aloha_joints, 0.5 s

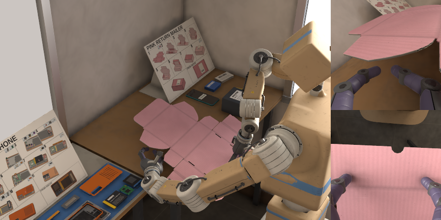R joints 94 -11 -118 105 -67 -16 113, 305 -39 797, 21 0 -98, -3 100 0, 114, tips 0 -64 146, 0 66 146. L joints 47 26 -73 48 5 34 121, 600 137 840, 62 -77 -11, -74 -54 -40, 15, tips 0 16 145, 0 -16 145. Torso joints 480. Base. Camera -374 1376 2135, 48 -67 -57, -81 -59 0
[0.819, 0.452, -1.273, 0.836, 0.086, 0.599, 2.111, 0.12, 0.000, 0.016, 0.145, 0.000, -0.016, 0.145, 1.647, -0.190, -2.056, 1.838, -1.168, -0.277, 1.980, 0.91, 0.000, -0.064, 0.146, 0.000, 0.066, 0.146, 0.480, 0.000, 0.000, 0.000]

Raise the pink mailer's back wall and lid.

[0.826, 0.417, -1.271, 0.797, 0.082, 0.598, 2.103, 0.17, 0.000, 0.018, 0.147, 0.000, -0.019, 0.147, 1.747, -0.175, -2.000, 1.862, -1.200, -0.230, 1.988, 0.87, 0.000, -0.063, 0.146, 0.000, 0.063, 0.146, 0.480, 0.000, 0.000, 0.000]
